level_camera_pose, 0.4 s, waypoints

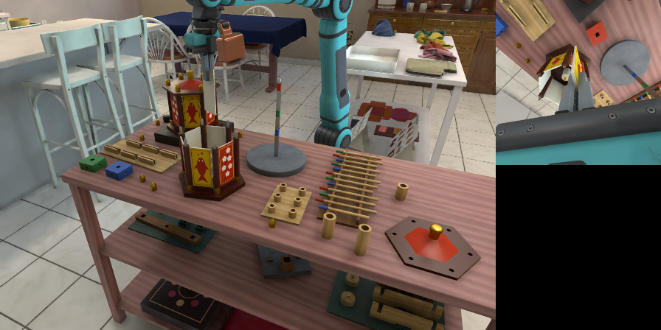R -117 282 979, 0 100 0, 77 0 63, 3. Camera 1336, 0 51 86, 100 0 0
R471570495500600500577500563003

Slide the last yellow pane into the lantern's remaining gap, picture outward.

R490566477500600500593500536000
